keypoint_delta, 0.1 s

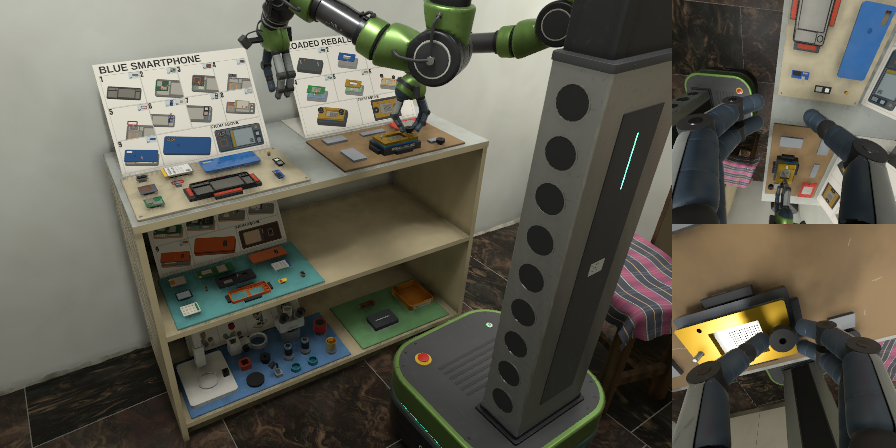R 215 542 1456, 5 100 2, 94 -6 32, 25, tips 0 -22 145, 12 20 146, -12 20 146. L -138 351 1195, 0 100 0, -52 1 85, 39, tips 0 28 145, 12 -28 147, -12 -28 146. Base. Camera 1365, 0 52 86, 100 0 0

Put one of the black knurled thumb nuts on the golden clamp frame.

R502498498512499479474500527t500500499i500500500m500500500 L500500500t500500500i500500500m500500500
